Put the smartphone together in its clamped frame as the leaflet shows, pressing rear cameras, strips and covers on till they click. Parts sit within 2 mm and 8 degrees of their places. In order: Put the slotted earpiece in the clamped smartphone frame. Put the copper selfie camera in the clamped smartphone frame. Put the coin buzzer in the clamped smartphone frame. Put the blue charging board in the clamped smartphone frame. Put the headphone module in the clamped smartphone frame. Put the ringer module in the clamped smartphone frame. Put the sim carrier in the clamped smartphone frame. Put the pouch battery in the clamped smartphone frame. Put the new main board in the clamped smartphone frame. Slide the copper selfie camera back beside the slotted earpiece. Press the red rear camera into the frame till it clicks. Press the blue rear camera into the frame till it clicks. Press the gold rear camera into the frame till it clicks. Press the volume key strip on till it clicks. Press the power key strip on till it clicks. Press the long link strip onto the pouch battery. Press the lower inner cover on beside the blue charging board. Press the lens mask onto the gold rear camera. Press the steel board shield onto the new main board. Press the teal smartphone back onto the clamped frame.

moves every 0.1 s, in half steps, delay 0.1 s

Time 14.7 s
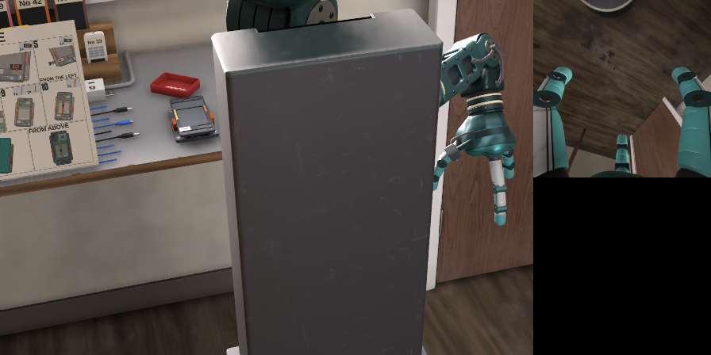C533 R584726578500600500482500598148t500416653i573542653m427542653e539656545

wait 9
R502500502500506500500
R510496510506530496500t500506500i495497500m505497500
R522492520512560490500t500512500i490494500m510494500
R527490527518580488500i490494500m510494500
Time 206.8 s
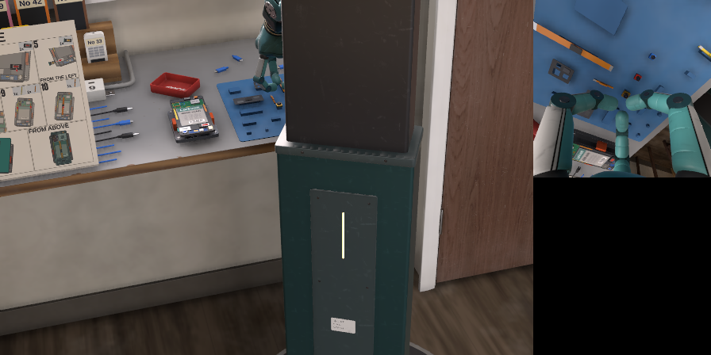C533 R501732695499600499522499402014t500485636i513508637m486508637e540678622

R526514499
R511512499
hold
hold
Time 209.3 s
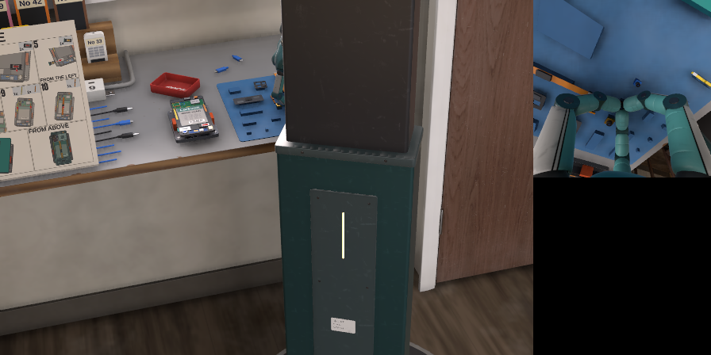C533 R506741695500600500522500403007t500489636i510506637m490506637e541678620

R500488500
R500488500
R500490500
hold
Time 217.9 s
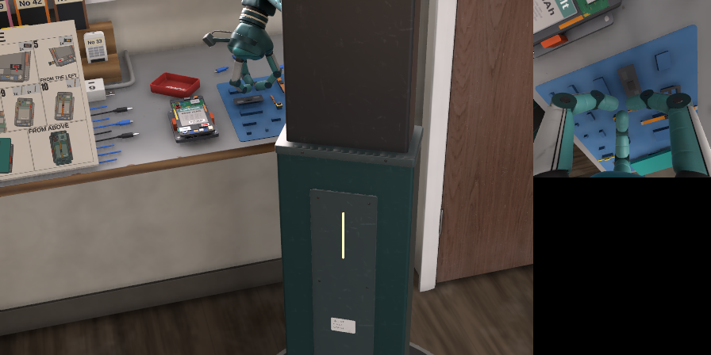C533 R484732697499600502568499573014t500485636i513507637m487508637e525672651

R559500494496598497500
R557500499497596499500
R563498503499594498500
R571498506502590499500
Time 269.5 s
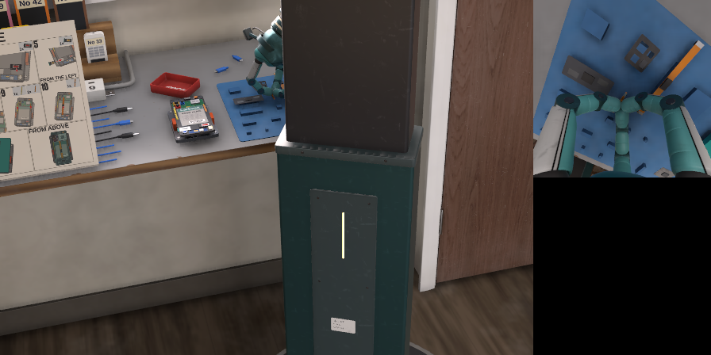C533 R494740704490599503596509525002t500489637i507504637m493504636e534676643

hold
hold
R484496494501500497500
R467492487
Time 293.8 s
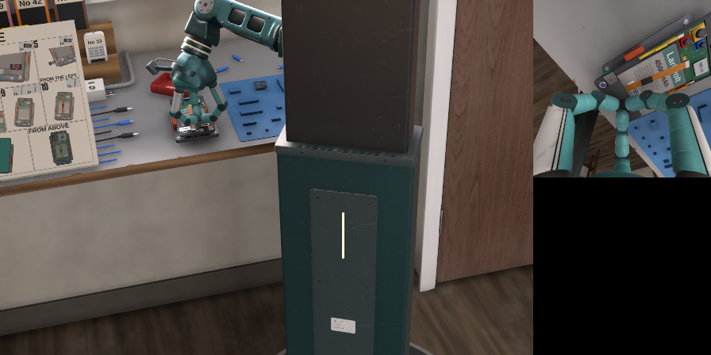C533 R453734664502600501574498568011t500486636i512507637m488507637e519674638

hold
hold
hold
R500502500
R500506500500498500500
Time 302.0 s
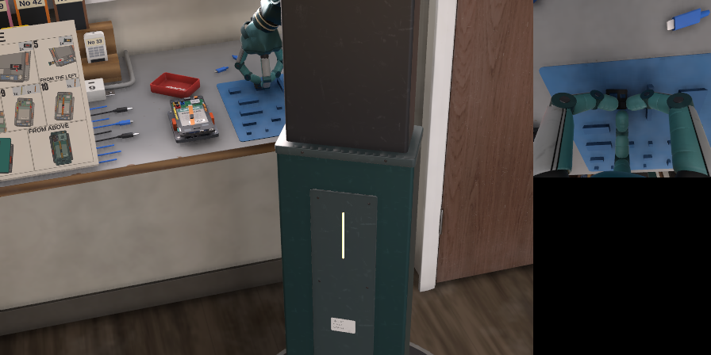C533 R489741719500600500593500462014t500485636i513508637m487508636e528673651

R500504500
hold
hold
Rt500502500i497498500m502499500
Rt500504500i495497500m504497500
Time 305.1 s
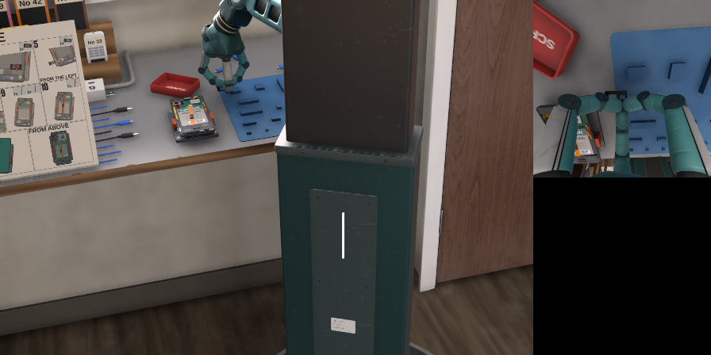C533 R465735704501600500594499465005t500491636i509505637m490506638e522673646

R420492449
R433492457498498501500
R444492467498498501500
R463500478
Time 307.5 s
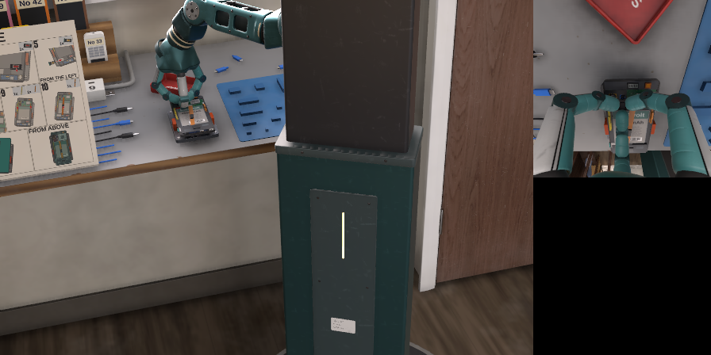C533 R443736691500600500595500468013t500486636i513508637m487507637e512671645

hold
R500498500
R500496500
R500494500499496498500t500497500i502501500m498501500
R498496501496476497500t500495500i503502500m497502500
R495498503496452497500t500496500
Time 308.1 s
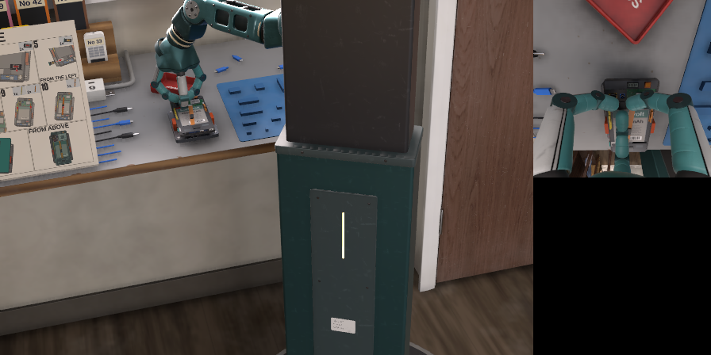C533 R443735691501600499595499469014t500485636i513508637m487508637e511670645

R493498503496440497500
R495500503495440498500
R493500503495440498500
R493500503495438498500
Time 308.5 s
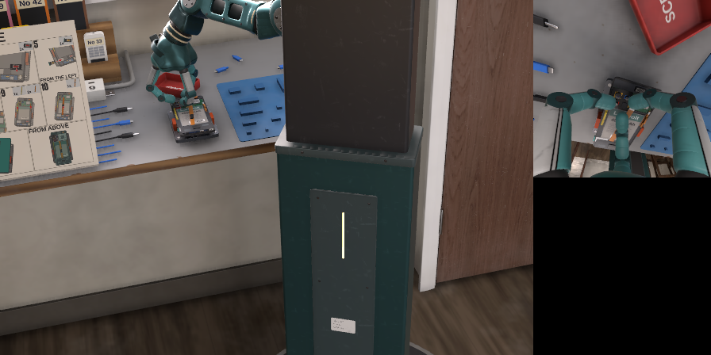C533 R442735691504600497599497513020t500481636i516509637m484509637e506665653

R493498503496438495500
R495498503496442495500
R496502502496464497500
R500508500
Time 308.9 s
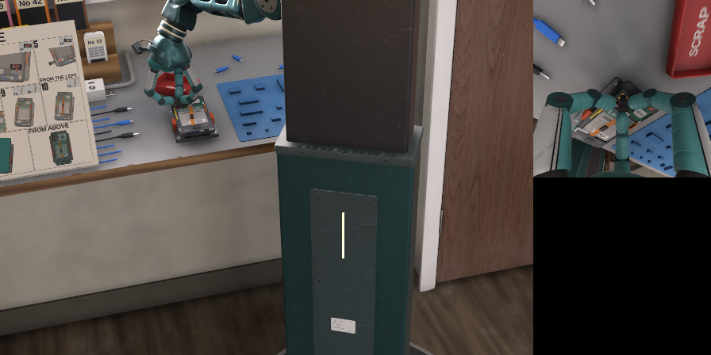C533 R441735692508600496585495553021t500481636i516509637m484509637e498658661

R502510499
R500506500
R500504500
hold
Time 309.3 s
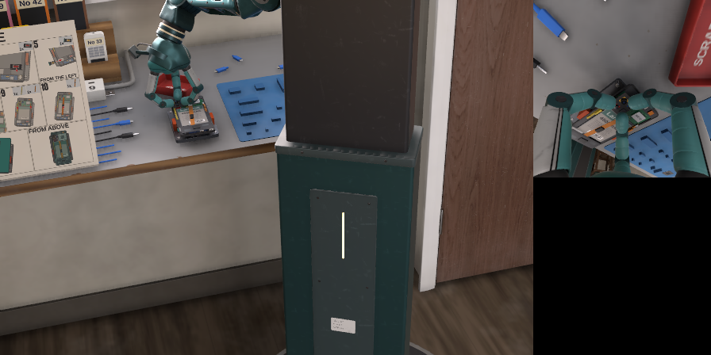C533 R441736692508600496584495554020t500481636i516509636m484509636e497657662

hold
R500508500
R502514499
R502518499t500500501m500500501
R502520499
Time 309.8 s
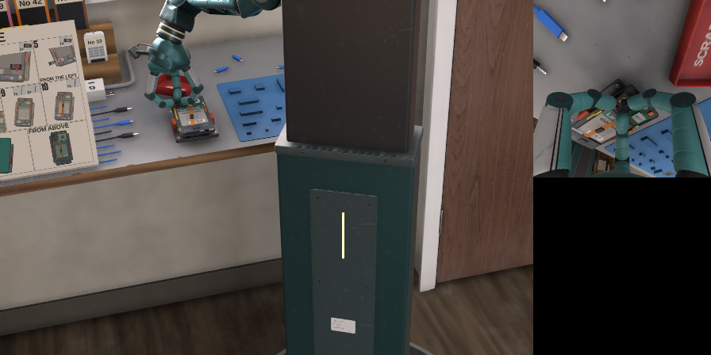C533 R440737692508600496584496554020t500482636i516509636m484509636e497656662

R502520499
Rt500499502i501501502
R500512500
R502504499t500498503i502501503m500500503
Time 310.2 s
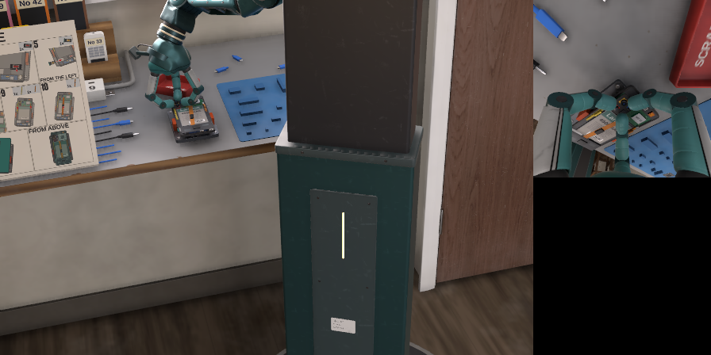C533 R440737692507600496584496554020t500482635i515509635m484509635e496656662

R502498499
R502494499500500500500
hold
R502500499t500500499i500500499
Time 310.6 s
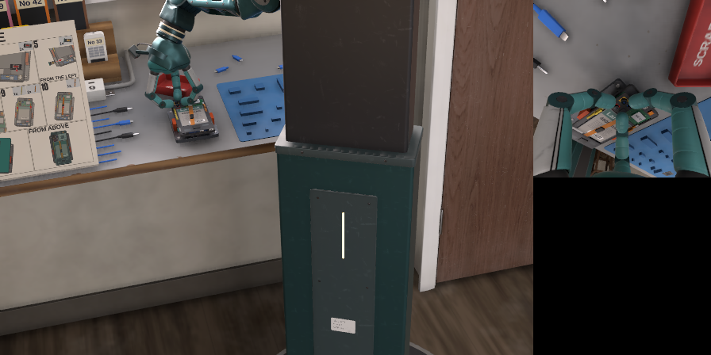C533 R441736692508600496584496554022t500481638i517510638m484509638e498658661

R500502500m500500499
R500504500
Rm500500499
Rm500500499
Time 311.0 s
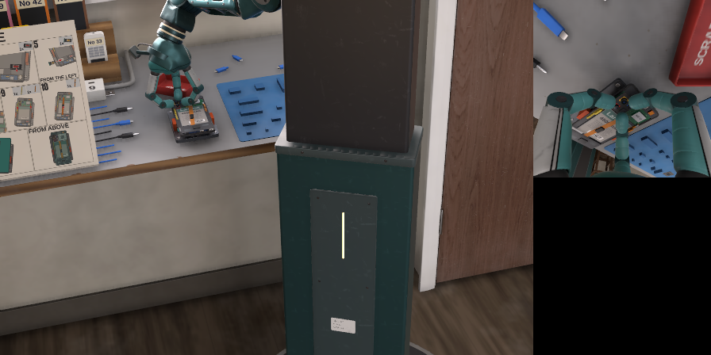C533 R441736691508600496584496554022t500481637i517510637m484509637e497657661

R500502500
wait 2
R500496500
R503490501t500502500i498499500m502499500
R518486500500504500500t500504498i494497497m505497497
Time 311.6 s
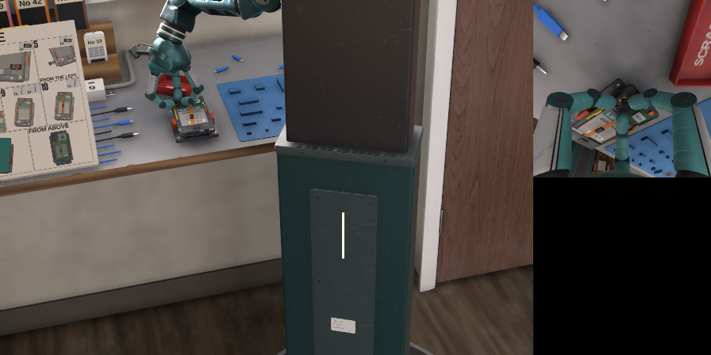C533 R441736691508600496584496554021t500481636i516510636m484509636e498657661

R538486500500510500500t500509494i489493492m511494492
R570490498503516501500t500501499i498499499m501499499
R597496498503522501500t500498502i503502503m497502503
R615500496503528501500
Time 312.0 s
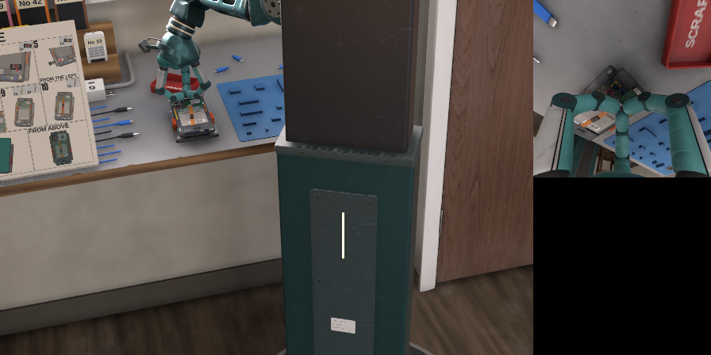C533 R448734692507600497587496548005t500488633i509505632m491505631e506664656

R621500498503530501500
R623502497503530501500
R623502498503532501500
R623502498503532501500
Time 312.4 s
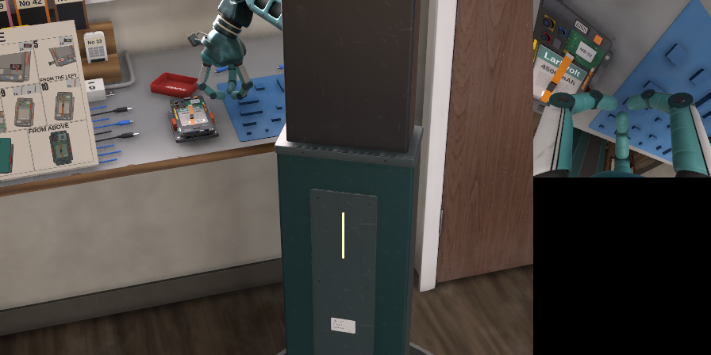C533 R476733691504600497596497527017t500484636i514508636m486508636e529676640

R623502498502530499500
R623502497502530499500
R623502498503530501500
R623502498503530501500
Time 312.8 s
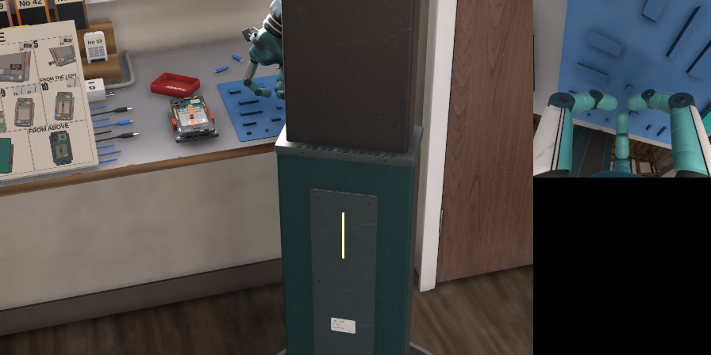C533 R498733690502600498600498507017t500483636i514508637m485508636e537678630

R622500499502530499500
R622500499502530499500
R617502499502530499500
R605502496502526499500
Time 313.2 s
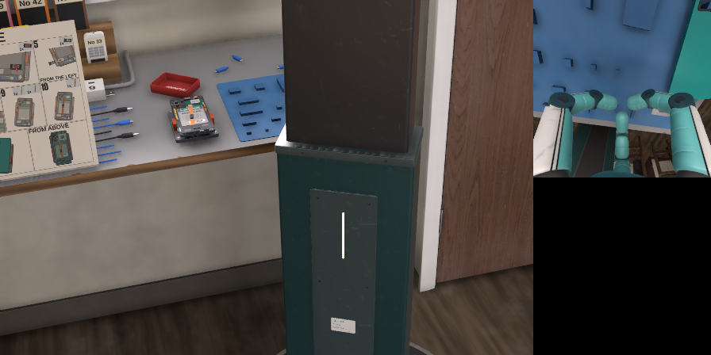C533 R527733689500600499598500482017t500483636i514508637m485508636e539678620

R587504496502520499500
R559510498501514497500
R533514500499508498500
R514510502499504498500
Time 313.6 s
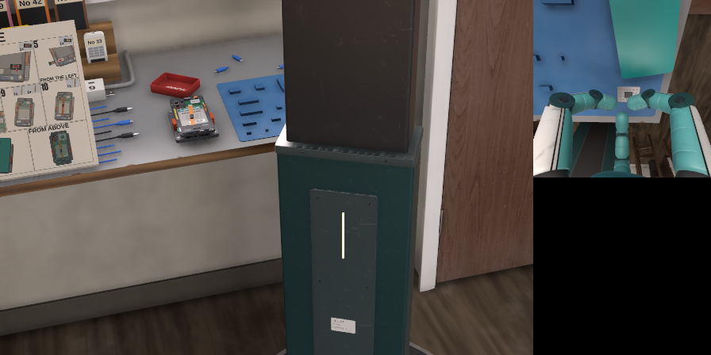C533 R543735688499600500595501469017t500483636i514508637m485508636e538678621

R505504502
hold
hold
R500514500
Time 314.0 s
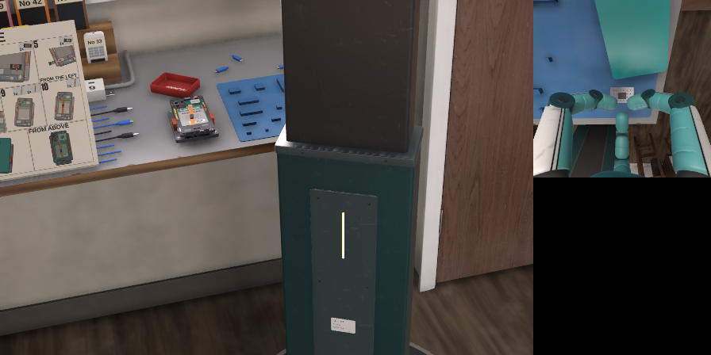C533 R544736688500600500595500468017t500483636i514508637m485508636e538678621

R499528498
R499532498
R499530498
R500522500
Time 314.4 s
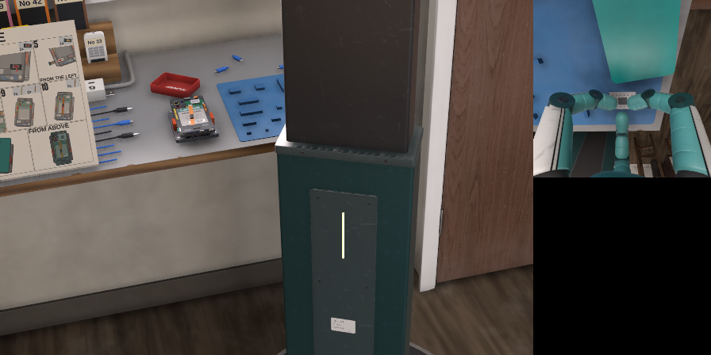C533 R544742688500600500595500468017t500483636i514508637m485508636e538678621

R500514500
R501508502
hold
hold
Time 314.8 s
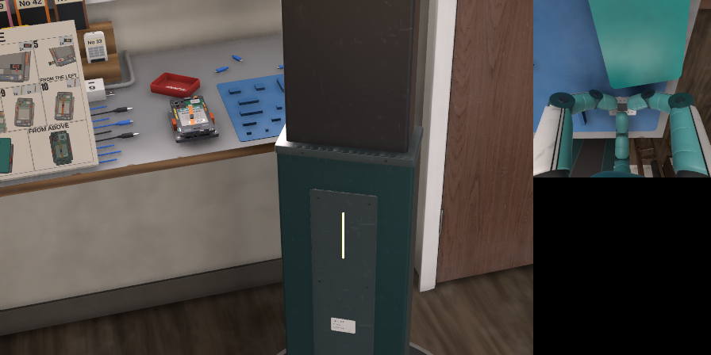C533 R544744688500600500595500468017t500483636i514508636m485508636e538678621

Rt500503500i498499500m502499500
Rt500505500i496498500m504498500
Rt500505500
Rt500504500i496498500m504498500
Rt500499500i496498500m499500500
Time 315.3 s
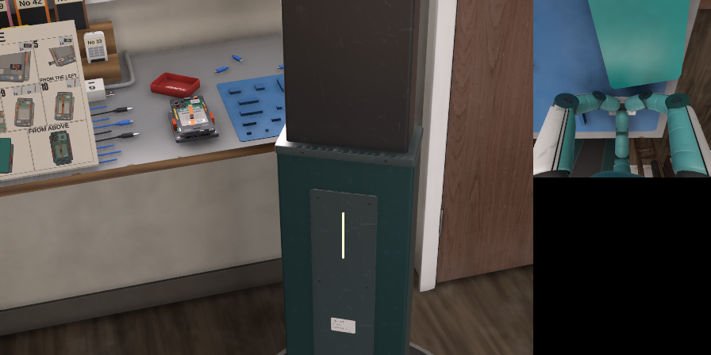C533 R544743688500600500595500468010t500487637i511507637m487507637e538678621

Rt500501499i498499498m503498498
Rt500503497i495497496m505497496
Ri496498496
hold
R499498498
R500496500
R500490500i496498497
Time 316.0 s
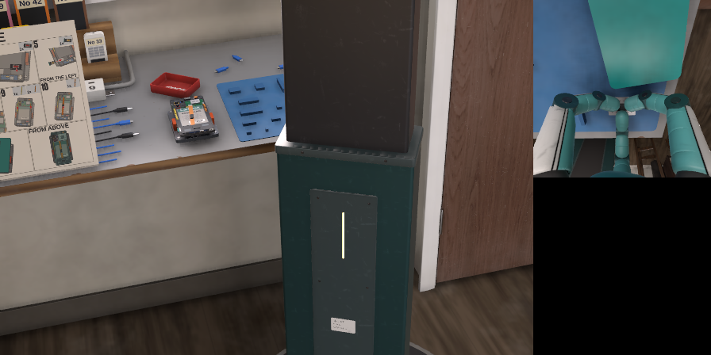C533 R544743688500600500595500468010t500487636i511506636m487507637e538678621

R501486502
R500486500
R500488500
hold
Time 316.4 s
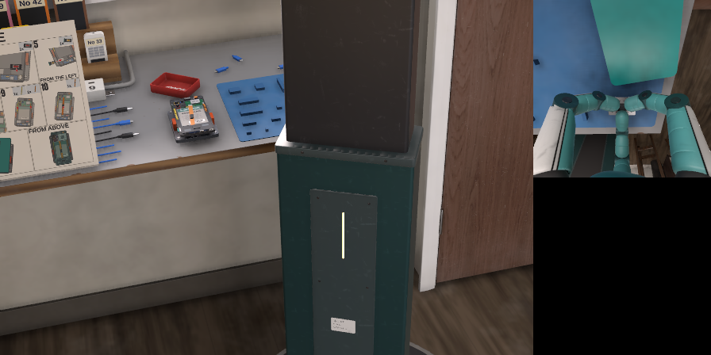C533 R544741688500600500595500468010t500487636i511506636m487507637e538678621

hold
hold
R481496502t500505497i494497496m507496495
R460494504m508496495
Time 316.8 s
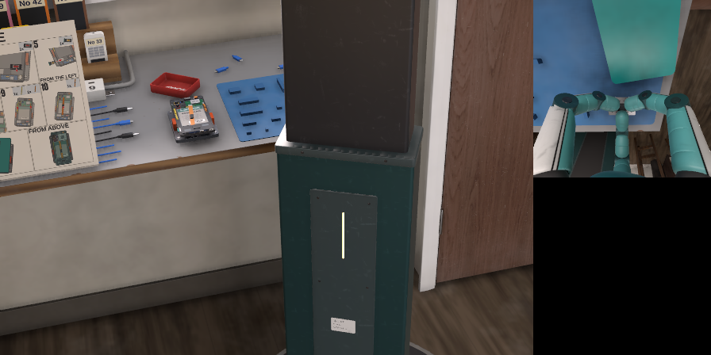C533 R542740688500600500595500468010t500487636i511506636m487507637e538678620

R436492504500498500500
R416492505
R399492506i494496495
R391494504
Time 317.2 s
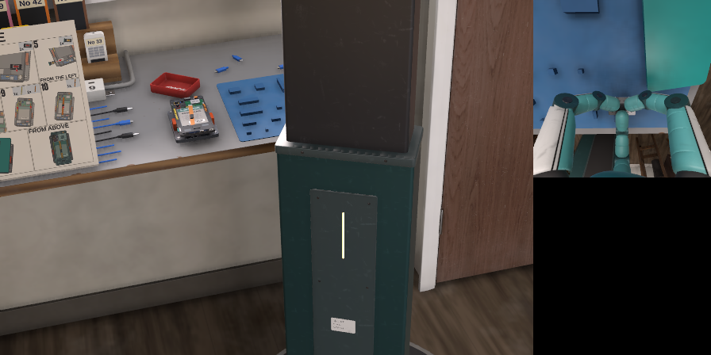C533 R526738690501600500595499469010t500487636i511506636m487507637e539678618

R387492505
R387492505
R385492506
R385492506
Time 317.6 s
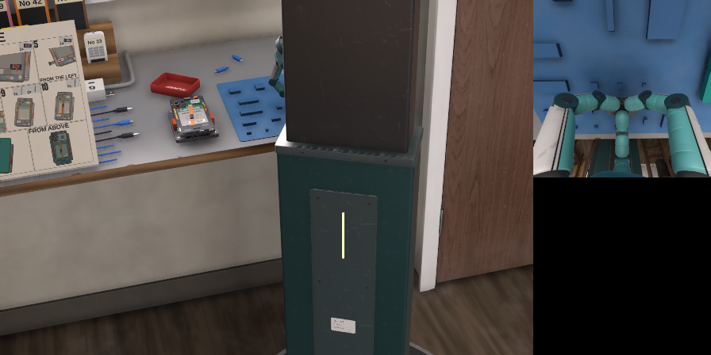C533 R502737691501600500595499469010t500487636i511506636m487507637e539678623

R385490506
R385490506501498502500
R385492506
R387492505
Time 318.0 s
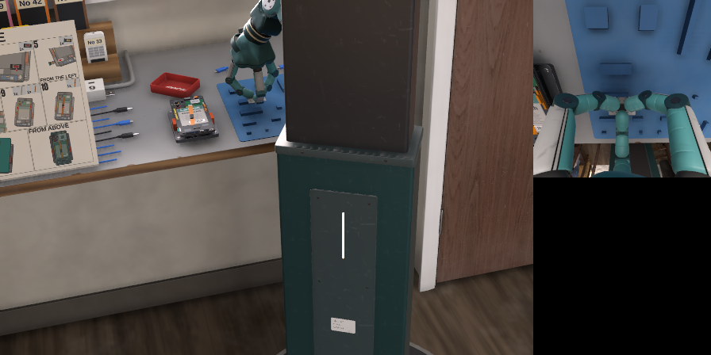C533 R478735692501600500595499470010t500487636i511506636m487507637e533677633

R391490504
R396490505
R411492505
R428496503
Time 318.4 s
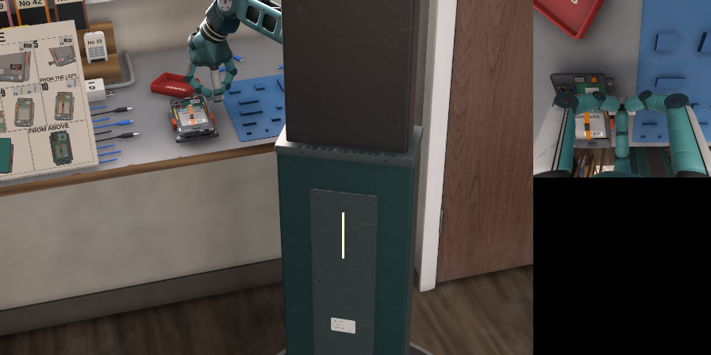C533 R457734693501600500595499470010t500487636i511506636m487507637e520674642

R452502501
R471506500
R489506501
hold
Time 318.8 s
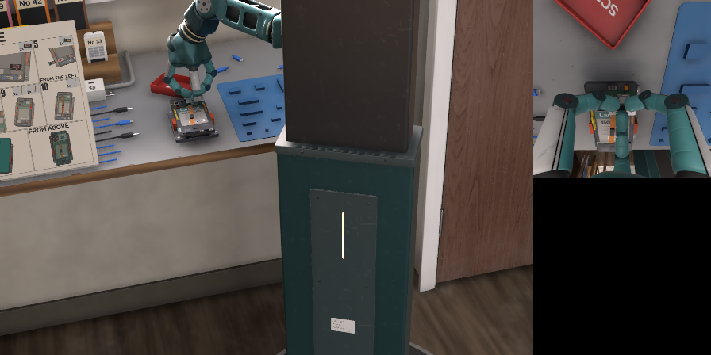C533 R449734694501600500595500470010t500487636i511506636m487507637e515672645

hold
R502504499
R502508499
R502508499498498501500
